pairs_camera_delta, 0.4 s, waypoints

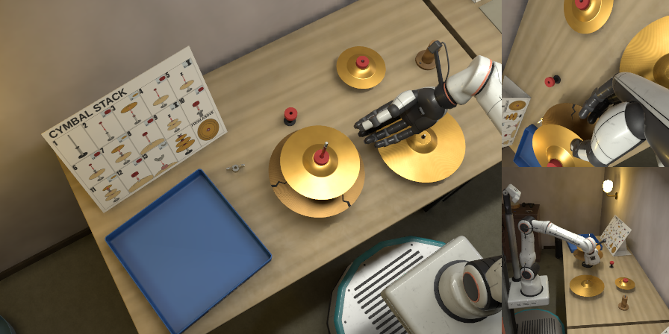R 289 -105 1257, -89 45 10, 9 -4 100, 42, tips 21 35 176, 30 98 178, 6 98 178, -18 99 173, -39 102 155. Camera 1335, 0 -35 -94

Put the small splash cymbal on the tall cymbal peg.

position x=+19 y=+24 z=-24 rotation rx=-16.1 ry=+7.7 rz=+12.0 grip=-1 thumb thumb_x=+0 thumb_y=-1 thumb_z=+0 index index_x=+0 index_y=+0 index_z=+0 middle middle_x=+0 middle_y=+1 middle_z=+0 ring ring_x=+0 ring_y=-1 ring_z=+0 little little_x=+0 little_y=+0 little_z=+0
